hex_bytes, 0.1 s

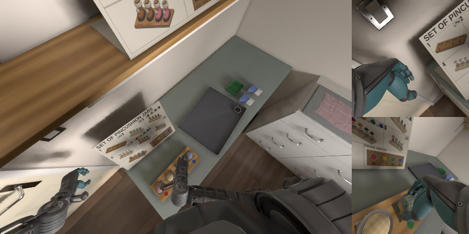R 24 789 -18, 0 100 0, 21 0 98, 50, tips 15 14 125, 24 78 126, 6 79 125, -10 40 64. L -449 662 -69, -2 100 0, 58 1 -82, 29, tips 15 -25 124, 24 -69 125, 6 -69 126, -10 -40 66. Base. Head -19 69. Camera 870, 0 93 36, 100 0 0

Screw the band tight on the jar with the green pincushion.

800800800802800861A6480481A7F47F97E07F97FF7E27F88008007EE800800800800800800B1B800800800800800800800800800800800800800800800800800
